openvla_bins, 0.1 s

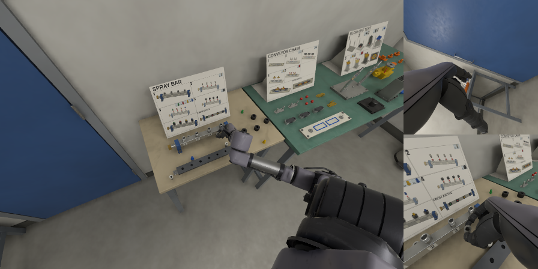R 90 -2 858, -56 27 78, 49 -65 58, 3, tips 14 34 124, 22 60 125, 5 43 67, -11 40 59, -27 38 55. L -500 541 511, -67 56 50, 66 75 3, 96, tips 15 12 123, 26 -105 124, 5 -106 125, -16 -106 122, -40 -102 103. Base. Head -53 56. Camera 1655, 0 -56 -83

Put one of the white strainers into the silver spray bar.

109 128 125 128 127 126 0 128 128 128 128 128 128 128 128 128 128 128 127 128 128 127 128 128 128 128 128 128 255 128 128 128 128 128 128 128 128 128 128 128 128 128 128 128 128 128 128 128 128
